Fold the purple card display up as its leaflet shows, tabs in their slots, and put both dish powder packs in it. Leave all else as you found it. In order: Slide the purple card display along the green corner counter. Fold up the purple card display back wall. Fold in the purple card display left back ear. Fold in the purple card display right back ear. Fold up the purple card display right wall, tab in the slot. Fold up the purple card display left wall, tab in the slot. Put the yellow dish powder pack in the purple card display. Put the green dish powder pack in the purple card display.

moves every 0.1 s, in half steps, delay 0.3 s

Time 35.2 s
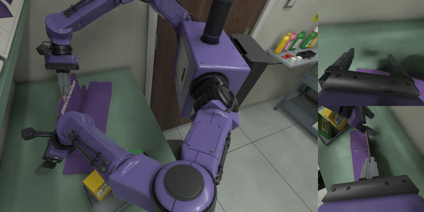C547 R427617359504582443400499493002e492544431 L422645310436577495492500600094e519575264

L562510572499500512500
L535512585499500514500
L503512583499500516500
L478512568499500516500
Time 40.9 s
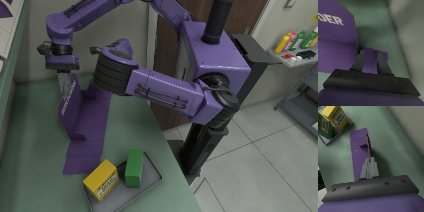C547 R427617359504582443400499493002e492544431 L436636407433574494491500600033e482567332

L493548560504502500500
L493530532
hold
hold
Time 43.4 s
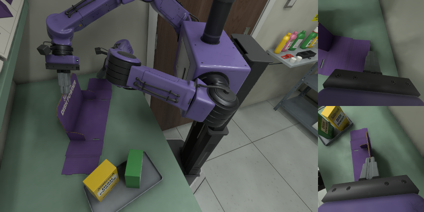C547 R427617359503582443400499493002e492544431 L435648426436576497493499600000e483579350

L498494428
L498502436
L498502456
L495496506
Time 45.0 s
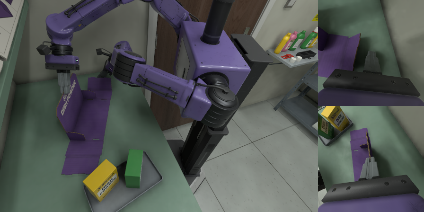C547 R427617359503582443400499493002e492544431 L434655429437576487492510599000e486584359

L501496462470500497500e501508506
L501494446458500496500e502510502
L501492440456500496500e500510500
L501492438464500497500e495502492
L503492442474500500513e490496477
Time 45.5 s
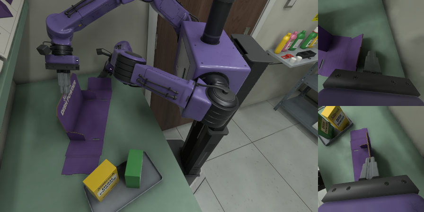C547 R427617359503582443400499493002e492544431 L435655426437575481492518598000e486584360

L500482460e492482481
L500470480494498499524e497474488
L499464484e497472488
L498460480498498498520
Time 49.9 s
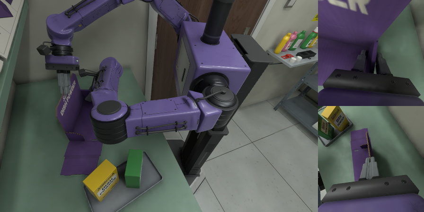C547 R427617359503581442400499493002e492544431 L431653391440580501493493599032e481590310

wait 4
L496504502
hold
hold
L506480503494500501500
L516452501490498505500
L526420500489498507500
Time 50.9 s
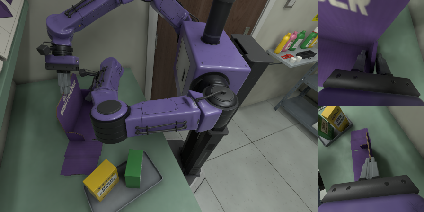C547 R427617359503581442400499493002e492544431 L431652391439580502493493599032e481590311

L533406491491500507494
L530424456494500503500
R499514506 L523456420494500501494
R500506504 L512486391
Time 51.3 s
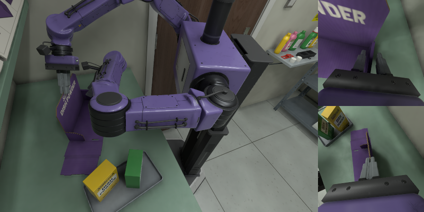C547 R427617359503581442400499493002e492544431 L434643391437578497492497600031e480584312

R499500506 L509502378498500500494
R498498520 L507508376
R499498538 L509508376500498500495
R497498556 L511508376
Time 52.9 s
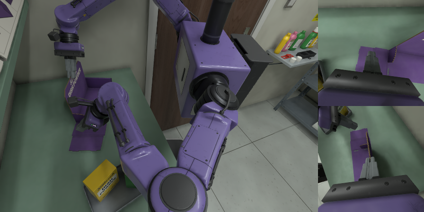C547 R425617381504581442400499493002e493539445 L442637334436577496492499600000e517582264

L498516480
L500532456498500500500
L502550430
L501560420
L502566432498500500500
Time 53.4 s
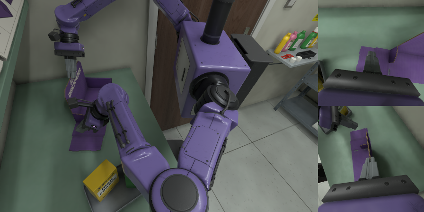C547 R425617381504581442400499493002e493539445 L442639332436577495492500600000e517582264

L500566456496500500500
L500556482
L498544498
L497526514e485512507
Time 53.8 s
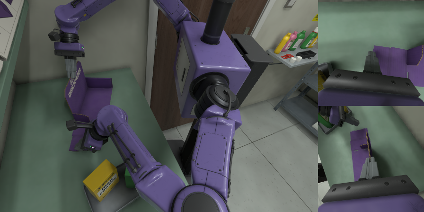C547 R425617381504581442400499493002e493539445 L443649320436577495492501600000e527587259

L496512524
L496502524
L496496520
L495476512504502500500
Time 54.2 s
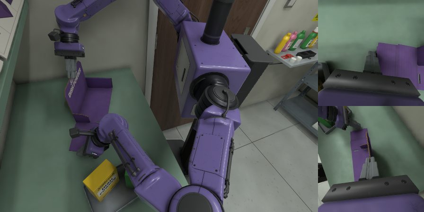C547 R425617381503581442400499493002e493539445 L443656319436576493492502600000e527589259

R498516500 L495454512
L494440520504502500500
L493440532
L492448545502500500500
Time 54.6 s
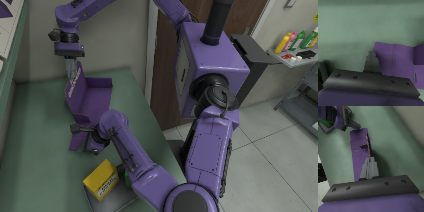C547 R425617381503581442400499493002e493540445 L443654321436577494492502600000e525589260

L491460559
L490478569
L490492569
L493502562
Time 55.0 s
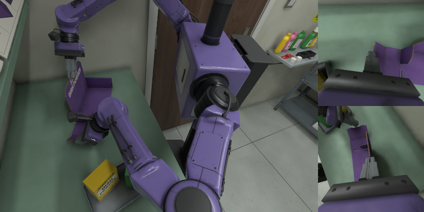C547 R425617381503581442400499493002e493540445 L442643326436577494492501600000e523586260

L494502544
L496496496
L501492444
L505496400
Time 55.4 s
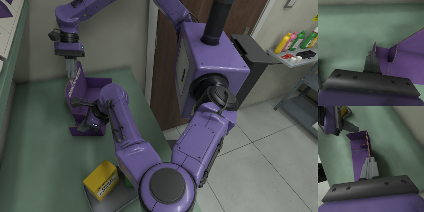C547 R425617381503581442400499493002e493540445 L441641338436577494492501600000e513583266

L506512388
L504544410502500500500
L501572444506500501500
L498580480512500501500
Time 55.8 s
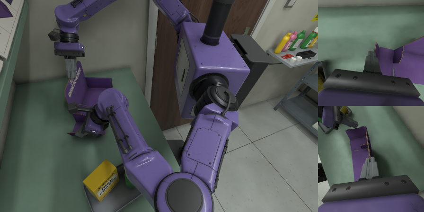C547 R425617381503581442400499493002e493540445 L442640328436577495493501600000e519583262

L498568500518500502500
L497542506516500501500
hold
hold
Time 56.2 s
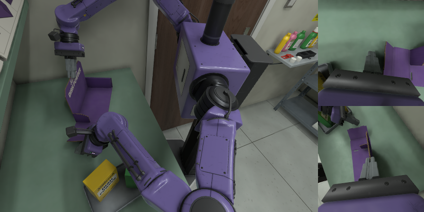C547 R425617381503581442400499493002e493540445 L443652318435576499493496600000e531588258

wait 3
L498500500
hold
hold
L496500500
hold
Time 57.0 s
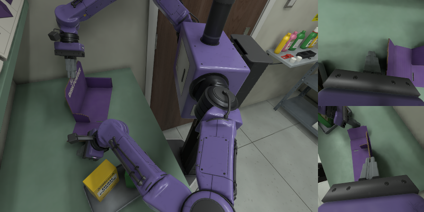C547 R425617381503581442400499493002e493540445 L443655319435576503493490599000e532590257

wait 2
L496498518516500499500
L495496538532500501500
L493494554542500502500
L493492560542500504500
L493492562536500503500
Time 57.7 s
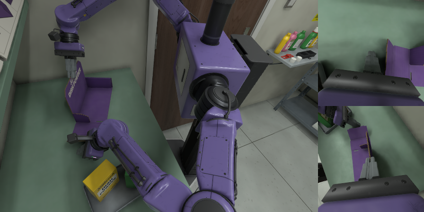C547 R425617381503581442400499493002e493540445 L443655320435576507493485599000e532590257

L495490560526500502513
L494482542
L496472522506502501517
L497462514
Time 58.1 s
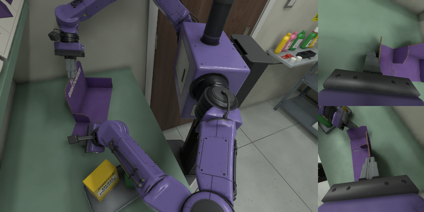C547 R425617381503581442400499493002e493540445 L442653331433571524493462592000e532590257

L496458518502500500521
L496460526502500500500
L495466532504500500516
L495476538506500499500
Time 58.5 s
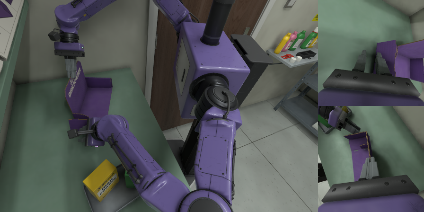C547 R425617381504581442400499493002e493540445 L442647335433569527494458590044e531589258

Re499500494 L494488544508500499500e473504510
L494496550514500501500
L493502554518500502490
L491506551
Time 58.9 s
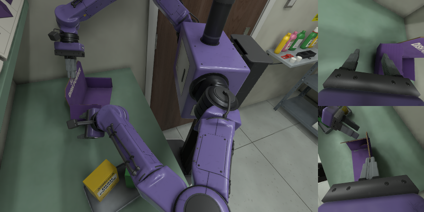C547 R425617381503581442400499493002e493540445 L441642340433569529493455589066e528588259

L489510551504502498488
L489506555488502499500
R498514498502500498500 L487508557472502496497
L482512547460500496500
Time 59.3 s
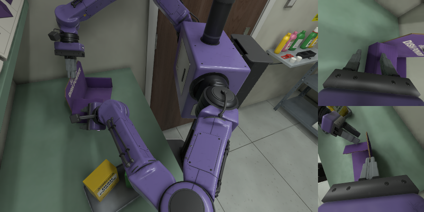C547 R425617381503581442400499493002e493540445 L440641350432565535494447585045e522589261

L474518522454500496493
L470524501452500496500
L466528493452500496495
L473534492455500492496
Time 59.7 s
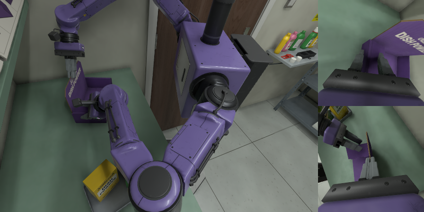C547 R425617381504581442400499493002e493540445 L438642359433571524493462592035e509587268

L479540492459500490500
L489538493467500489497
L495532493477500492481
L499518490484500495500
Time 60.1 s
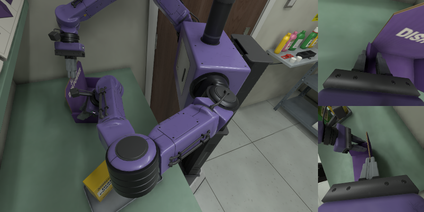C547 R425617381503581442400499493002e493540445 L434646358436577503493490599031e497581279

L501512492490500495500
L501510490490500495500
L501510488490498497497
L501516490
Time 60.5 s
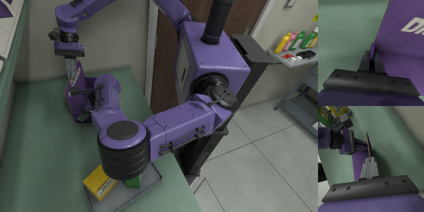C547 R425617382503581442400499493002e493540445 L433650357439579493493504600015e492578286

L501522490494498497500
L501532492
L501538492
L499540494498500498500
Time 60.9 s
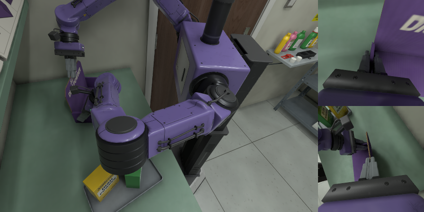C547 R425617382503581442400499493002e493540445 L433650356440579490493508599015e491577287

L499538494
L497536494
hold
hold
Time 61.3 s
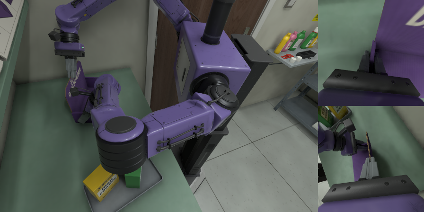C547 R425617382503581442400499493002e493540445 L434653356442581489492508599015e491578288

L495524493497500506516
L495508493
L495492493499500508500
L494486495
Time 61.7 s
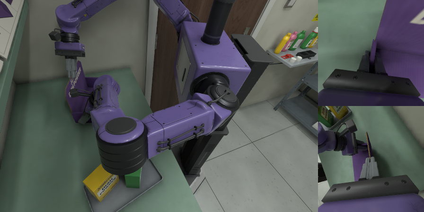C547 R425617382503581442400499493002e493540445 L434654356443581490493508599018e491579288

hold
hold
hold
hold
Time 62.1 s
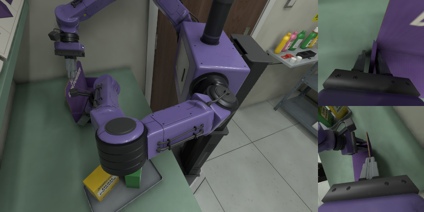C547 R425617382504581442400499493002e493540445 L434653355442581489492508599031e491578288

hold
hold
hold
L498504498
hold
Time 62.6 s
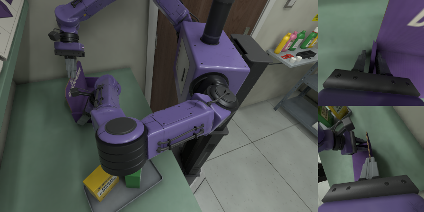C547 R425617382504581442400499493002e493540445 L433652356440580489492508599031e491578287

hold
hold
R498502500500500500500
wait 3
R498502498
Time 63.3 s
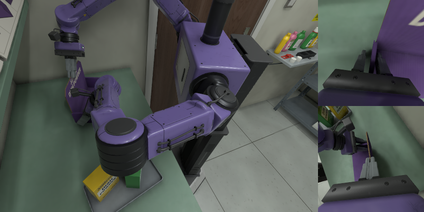C547 R425617382504581442400499493002e493540445 L433652355440580489492508599031e491578287

R500500500
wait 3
R500500500500500500528 L510476501506500505500
L518448504509502507500
R500496500502500500500 L530416505511500509500
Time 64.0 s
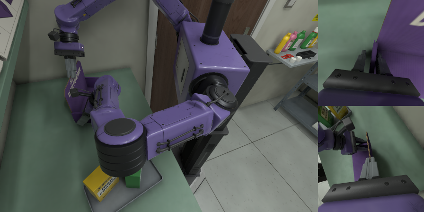C547 R425617382504581442400499493002e493539445 L433652355441580489492508599031e492578287

R500490502 L536400503509498507510
R499474512504500500500 L539406487506488503500
R496458522504500500504 L535420463504476498514
R487448531508500503500 L526438430502466496500
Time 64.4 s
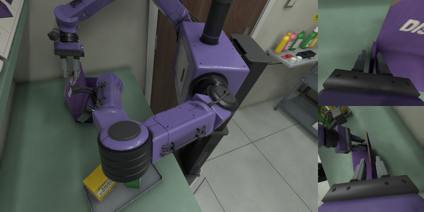C547 R425617382504582442400500493030e493539445 L436645356438578493493503600031e495575284

R477450534509500507500 L519446403503462494512
R459468531513500511500 L512454385505460492500
R444494525515500515500 L511458378505460492512
R436520522515500517500 L515464377503460492500
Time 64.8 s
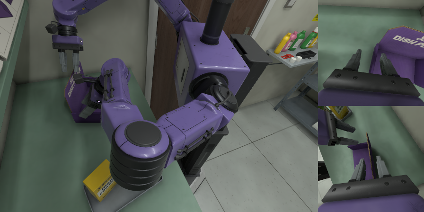C547 R424611385503583444400499493034e495537446 L442630350438578489481499598055e501569278

R438538521513500517500 L523468378503460492511
R448544518511500515500 L537474381503460492500
R463542513509500511500 L552480384503460492504
R475532508507500509500 L570490392503460492500
